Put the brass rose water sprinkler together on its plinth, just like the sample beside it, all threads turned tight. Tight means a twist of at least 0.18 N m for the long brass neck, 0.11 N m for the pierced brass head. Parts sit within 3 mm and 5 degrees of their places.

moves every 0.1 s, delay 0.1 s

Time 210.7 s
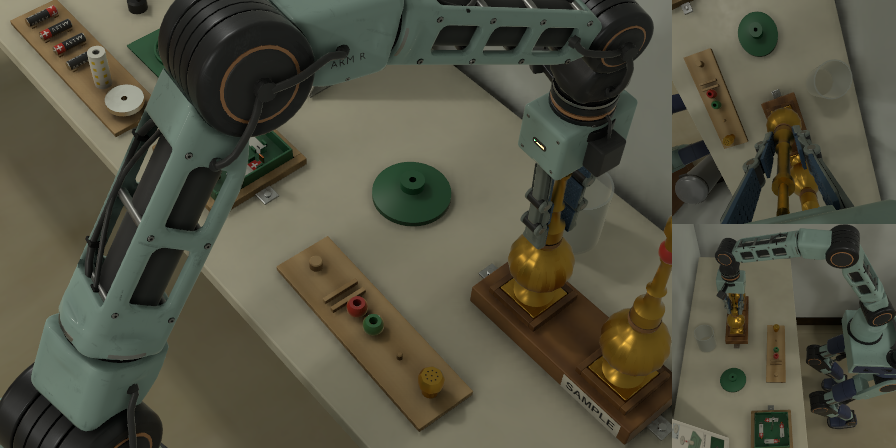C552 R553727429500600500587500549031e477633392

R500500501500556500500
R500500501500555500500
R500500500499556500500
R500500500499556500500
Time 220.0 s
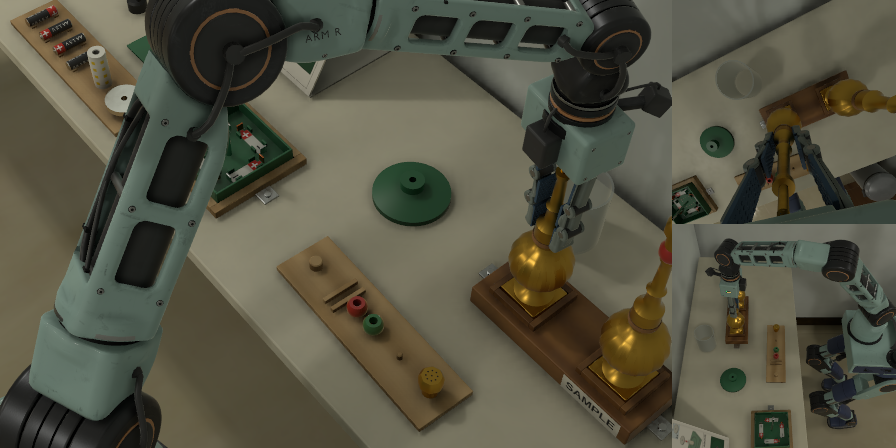C552 R553728430500600500550500413030e472637402

R500499500500504500500
R500499500500507500500
hold
hold
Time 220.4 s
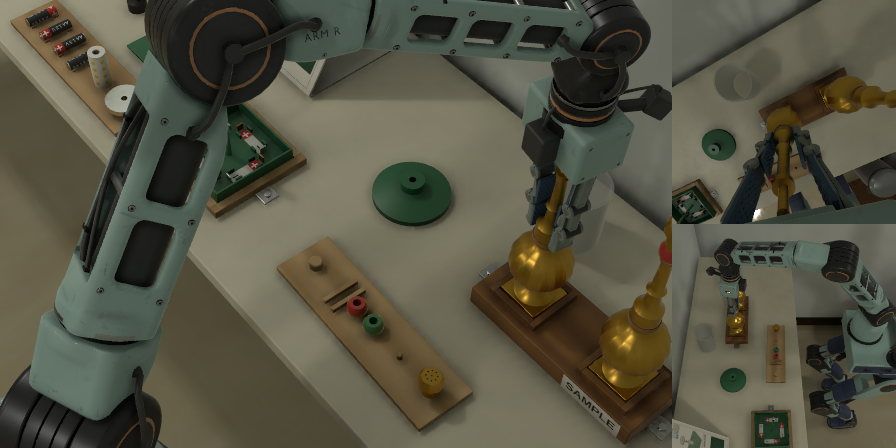C552 R553728430500600500545500411030e472637403

hold
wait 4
R500498500500504500500
R500498500500506500500
hold
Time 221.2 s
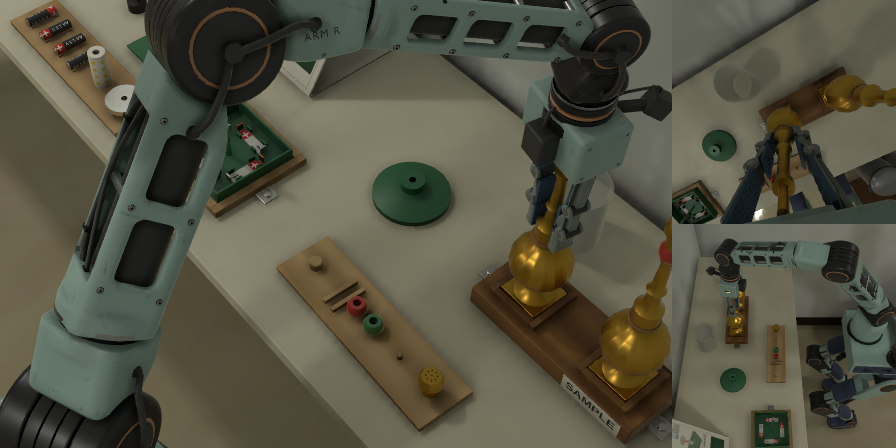C552 R553728430500600500544500410030e472637403

R500498499500502500500
hold
hold
hold
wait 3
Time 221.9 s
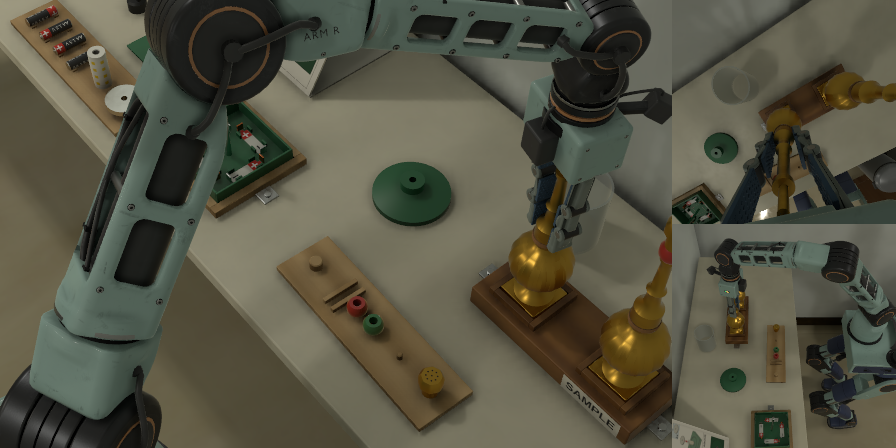C552 R553728430500600501541501409030e472637403

R500498499500501500522
hold
hold
hold
hold
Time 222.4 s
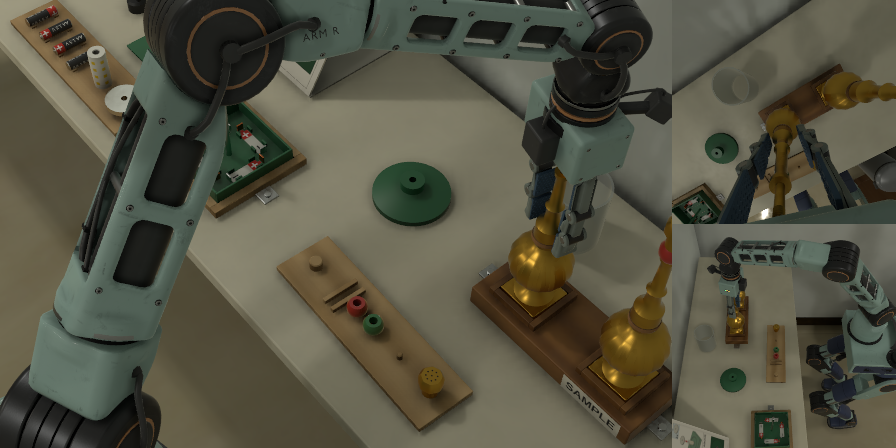C552 R553727429500600501540501408052e472637403

hold
R496499499
R489496496
R481493493500499500500
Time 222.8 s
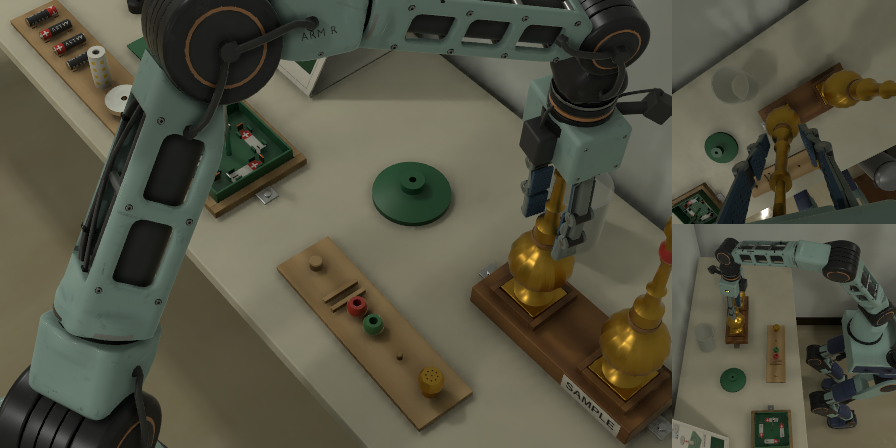C552 R552727429500600500540500408053e471636403

R475493491500496500500
R468497492499486500500
R461505494499471500500
R457512498500460500500
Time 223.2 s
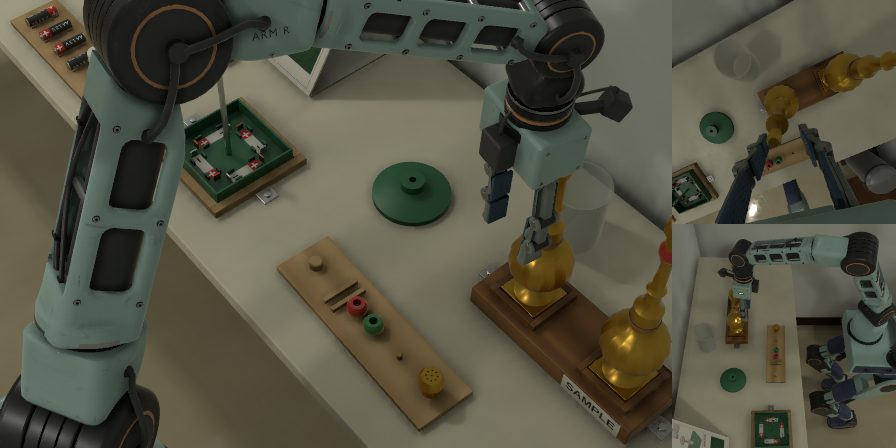C552 R540725425500600500554500416052e463630396

R457516500500453500500
R458519502499451500500
R460520504499451501500
R462522504500451501500
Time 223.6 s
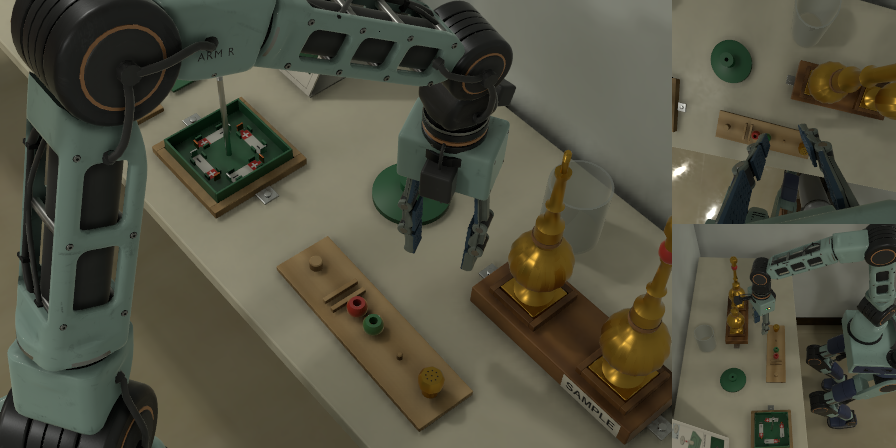C552 R521733426501600500596499471052e455623385

R463524503500450501500
R465526503500454501500
R469528504500460501500
R477527502500470500500
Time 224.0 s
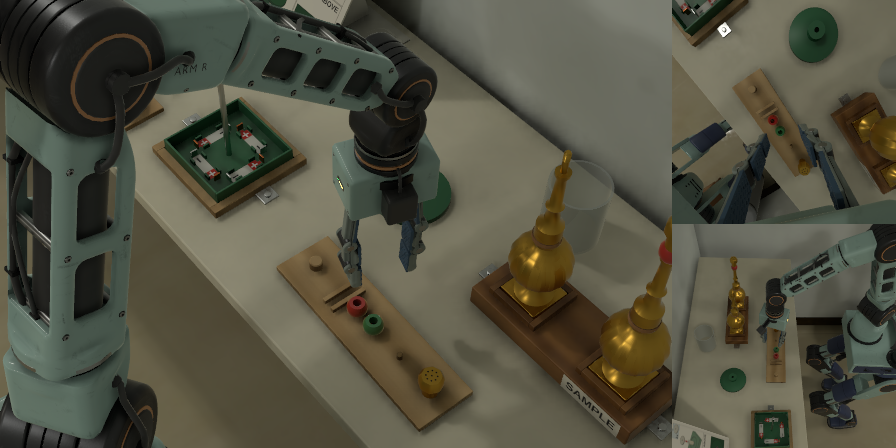C552 R505744427500600500591500540053e452621381

R488523501500483500500
R496514500500494501500
R499506500
R499501500501500500500
